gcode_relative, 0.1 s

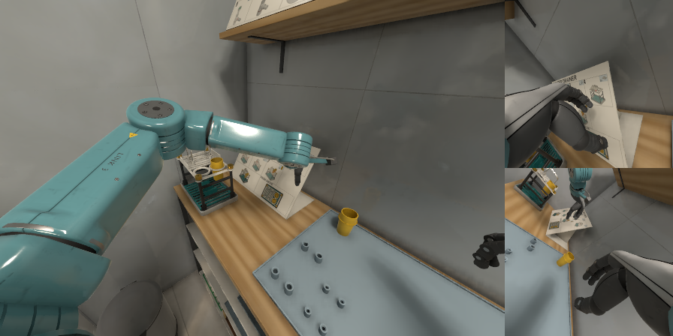R 520 -197 233, 34 4 -94, 71 64 28, 36, tips 15 21 124, 24 72 125, 6 72 126. L 684 205 205, 33 -2 -94, -79 -55 -27, 63, tips 15 -8 125, 24 -85 125, 6 -86 126. Base. Head 34 29. Camera 187 50 508, 73 48 -49, 55 -83 0

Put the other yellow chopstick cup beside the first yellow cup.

T1 G91 G1 X0.0 Y0.0 Z0.0 A0.0 B0.0 C0.0 S35.6
T2 G91 G1 X5.8 Y-29.1 Z-7.8 A-0.3 B0.7 C-2.5 S63.6
